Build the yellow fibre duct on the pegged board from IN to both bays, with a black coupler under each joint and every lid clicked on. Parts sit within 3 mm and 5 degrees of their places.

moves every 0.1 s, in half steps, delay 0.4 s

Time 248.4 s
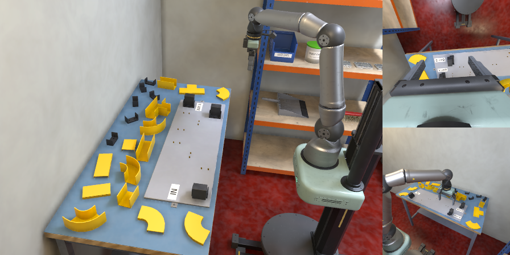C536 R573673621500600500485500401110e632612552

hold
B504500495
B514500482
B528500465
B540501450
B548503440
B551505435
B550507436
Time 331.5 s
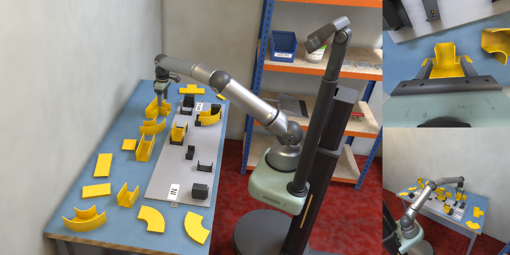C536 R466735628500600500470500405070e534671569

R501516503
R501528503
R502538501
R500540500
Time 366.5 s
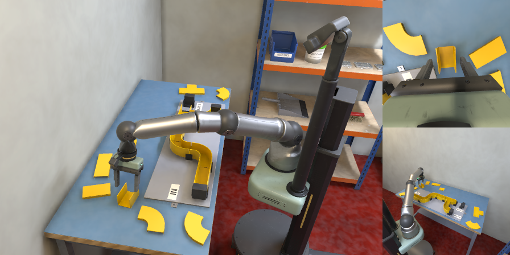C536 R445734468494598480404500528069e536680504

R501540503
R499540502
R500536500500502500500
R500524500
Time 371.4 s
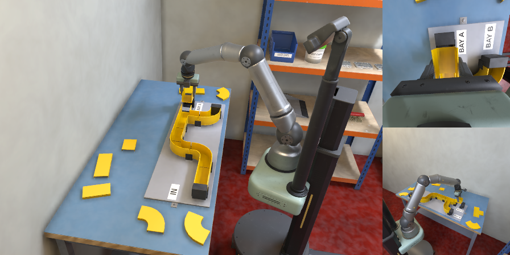C536 R499727635503598520599500486053e564641569

R500526500
R500530500
R500530500
R500526500
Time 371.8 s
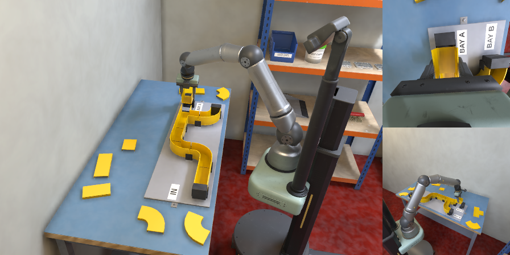C536 R499729635504598521599500485053e563642569

R500522500
R501520498
R500520500
R500520500
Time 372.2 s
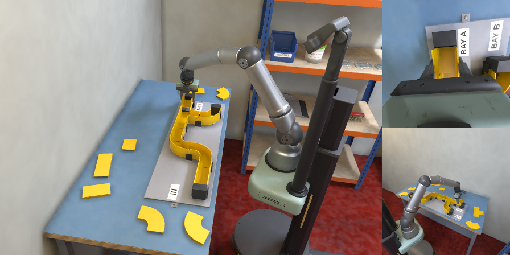C536 R499736635504598521599500485053e561643569

R500516500
R500510500
R500508500
hold
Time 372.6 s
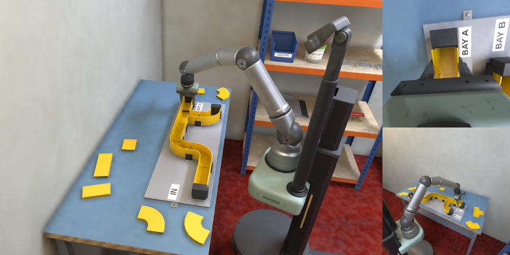C536 R499740635504598521599500485053e560645570

hold
R500502500500500500513
hold
hold
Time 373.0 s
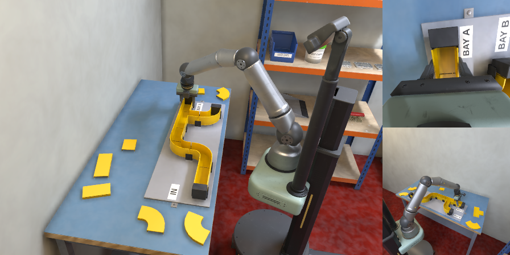C536 R499742635503598521599500485053e559645570

hold
R500496500
R500486500
R501472504
R501458511500498500500
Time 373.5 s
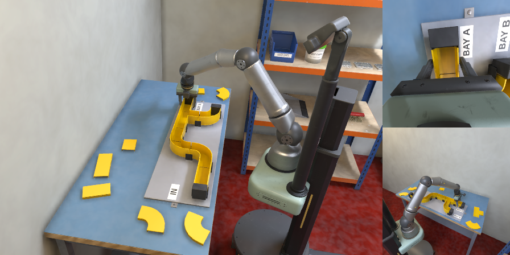C536 R499742635503598521599500485066e559645570

R501450528500498500509
R503448552502496501500
R507458578503494499500
R508470600504492499500e489526545
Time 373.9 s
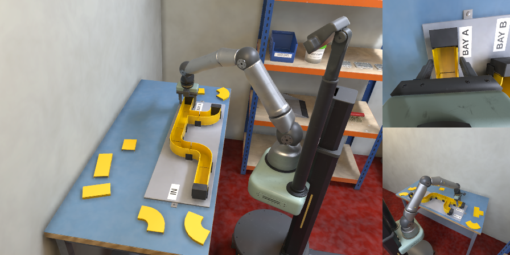C536 R499738636503598521599500485066e561644570

R508484613504490501500e486536554
R509494615504490501500
R510502618504492499500
R507508615506492500500
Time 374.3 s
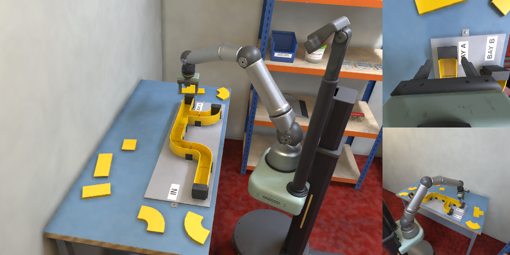C536 R500727649503597523599500489075e561647577

R507520608506490500500
R507536602504492499500
R506550587504494501500
R504558567504494501500
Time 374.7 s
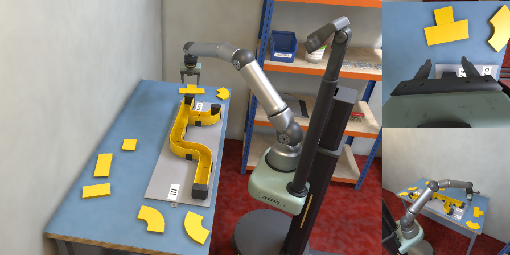C536 R502726675501597526600500496075e558659593

R502548543
R500534523502498501500
R501516509
hold
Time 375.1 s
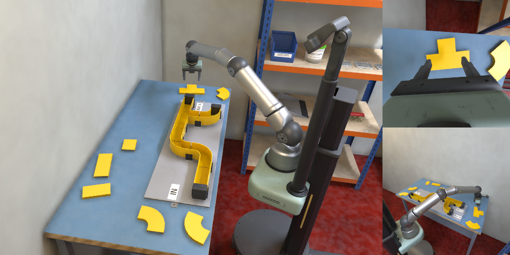C536 R503735696500596528600500501075e557675607

hold
hold
hold
R500510500
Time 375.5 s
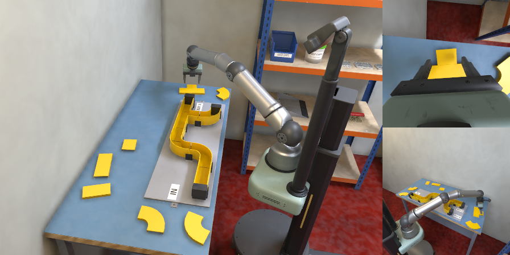C536 R504742700499596529600500503075e557679610

R500520500
R500532500
R500536500
R500530500
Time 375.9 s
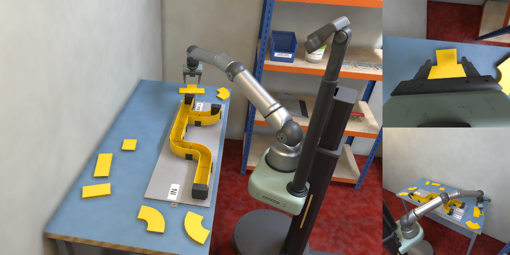C536 R504742700499596529600500503075e557679610

R501518498
R500506500
R500502500500500500460
R500502500500500500460
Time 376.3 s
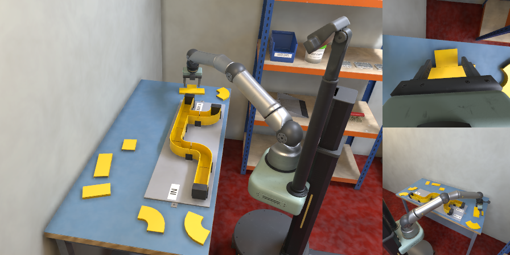C536 R504749700499596529600500503075e556680610

R500500500500500500460
hold
hold
R500500500500500500490
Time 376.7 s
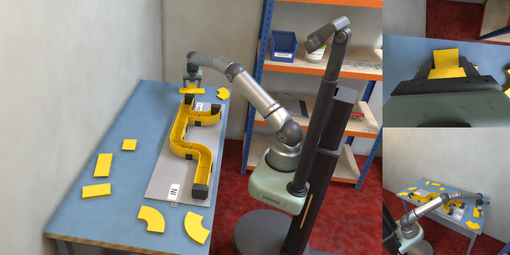C536 R504750700499596529600500503075e556680610

R500498500500500500490
R501490498500502500490
R499480496
R501460485497508501500
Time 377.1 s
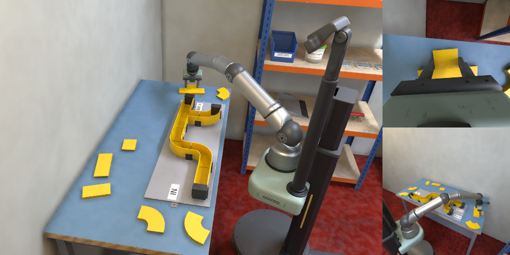C536 R504750700499596529600500503059e556680610

R502440471495516502500
R502424450495524502500
R501424435492532504500
R503434418490540503500
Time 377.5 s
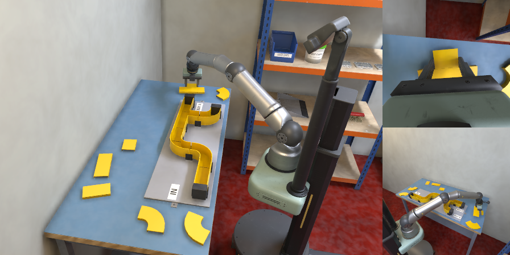C536 R504746699499596529600501500059e556678609

R503454406490548503500e495440435
R503476393490554503500e493442428
R504492385489558502500
R504498383489562502500
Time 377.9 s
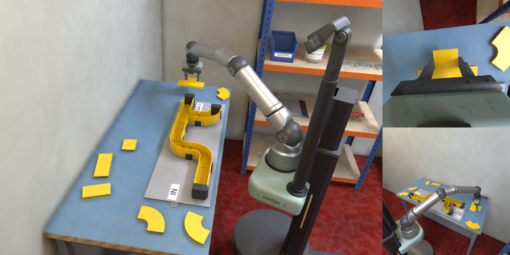C536 R504730685503597523597503476059e557665600

R503500380491562501500
R503500380492562497500
R503500380491562495500
R503502380494562494500
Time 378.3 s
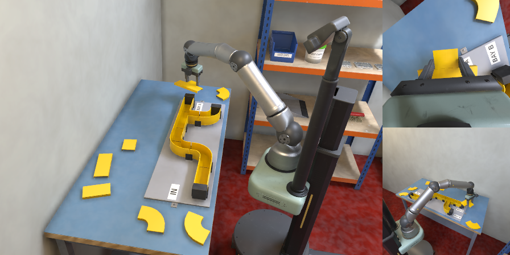C536 R505726660508599514577502436059e557653584

R503502380494562494500
R503500380494562492500e506480441
R502502389497558490500e504484444
R501506405497548490500e504488457
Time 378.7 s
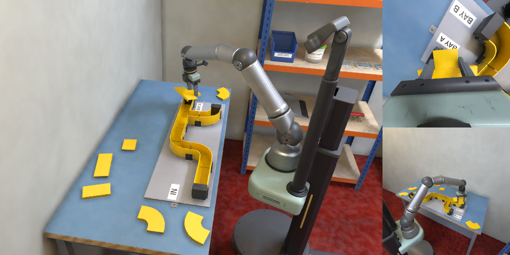C536 R506727634515599503539497408059e559645570

R503510429498538493500
R502512458498524495500
R499512478499510497500
R500508494
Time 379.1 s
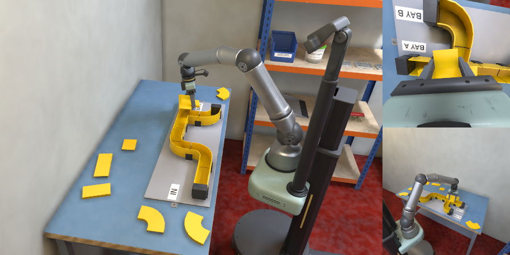C536 R507727610520598494497494400059e560641558

R501502498500500500500
hold
hold
R499506502
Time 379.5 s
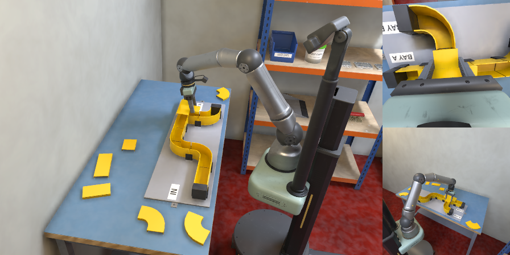C536 R507730604522597490486493401059e560641556

R499514502500502500500
R499518502
R498514499
R499508496
R500502494
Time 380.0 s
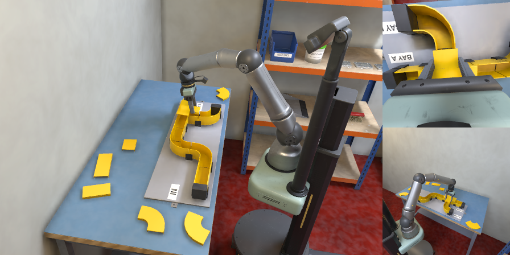C536 R507731604522597490485493401059e559641556

R499500496501500498500
R499500497
R499502497503500499500
R501504498505500498500
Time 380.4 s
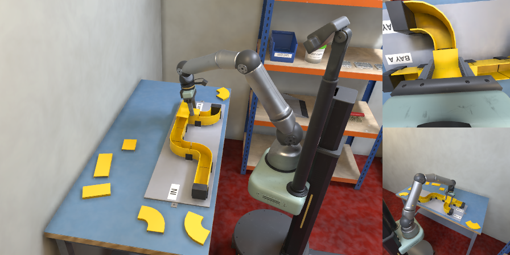C536 R507733603522597490485494401059e559642556

R500504500507500498500
R499504502507500498500
R497502503
R495502502
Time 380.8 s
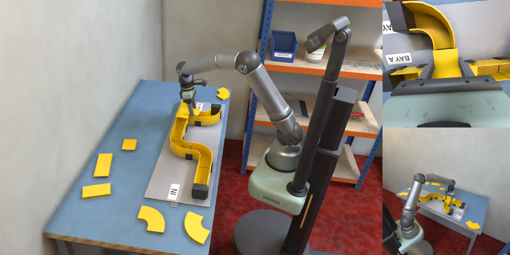C536 R507734603523597493485496401059e558642555

R495500502
R497500501501500498500
R500502500501500496500
R500502500499500496500
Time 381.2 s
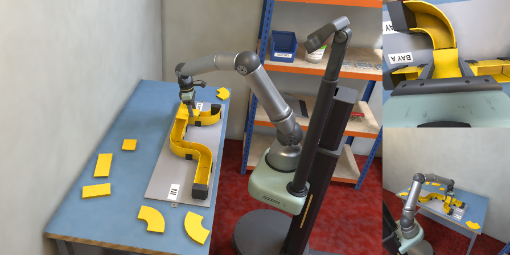C536 R506734603524597496485500401059e558642554

R500502500498500493500
R502504501498500493500
R502508501
R503508499
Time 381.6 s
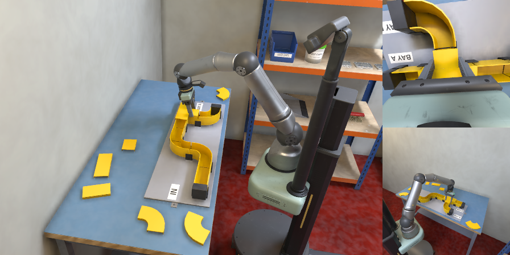C536 R506734603526596496485500401059e556643554

R503510499
R503512499
hold
hold
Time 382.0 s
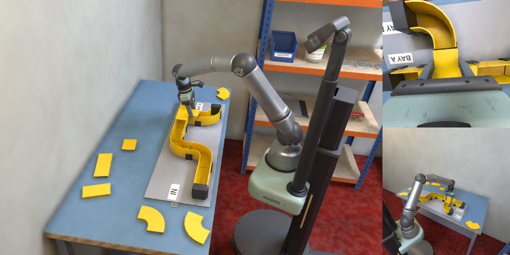C536 R506735603529596496485500401059e555644554

R500500500500500500500
hold
hold
hold
R500502500500500500513
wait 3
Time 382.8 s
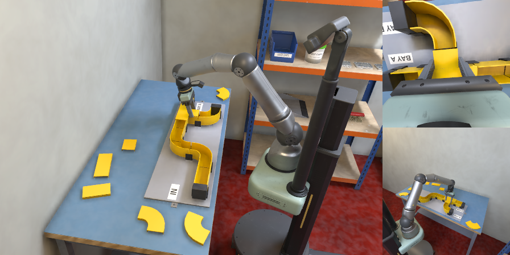C536 R506735603529596496485500401059e555644554

R500494500
R502482501
R496476501501500504500
R478482501504500520500
R465492503505500534500
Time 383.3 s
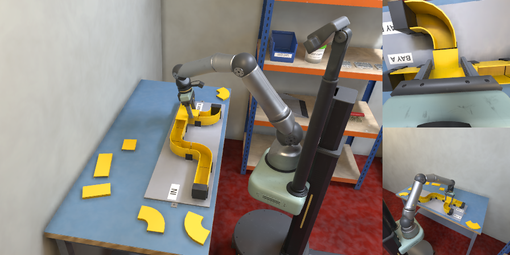C536 R506735603529596496485500401072e555644554

R463498504506500538500
R466502505505500534500
R482508502502500518500
R496512501
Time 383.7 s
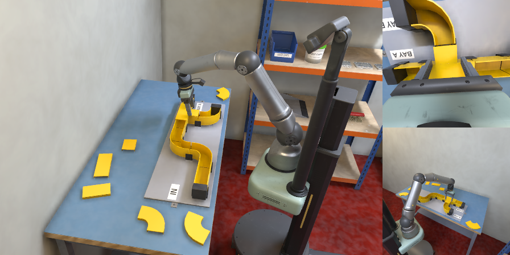C536 R502731604515599498485500401072e560641554

R500516500
R500512500
hold
hold
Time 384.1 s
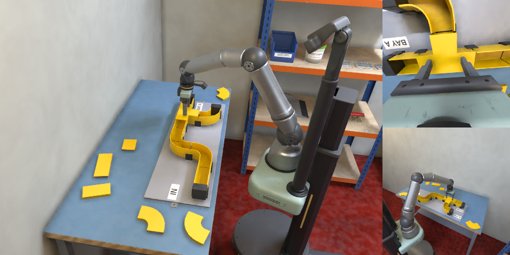C536 R498733604500600500485500401072e563638554

R500520500
R500532500
R500540500
R500544500
R500546500
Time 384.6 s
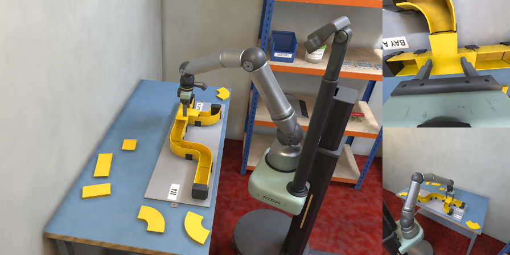C536 R498734604500600500485500401072e563639554

R500544500
R500532500
R500516500
R500500500
R500486500
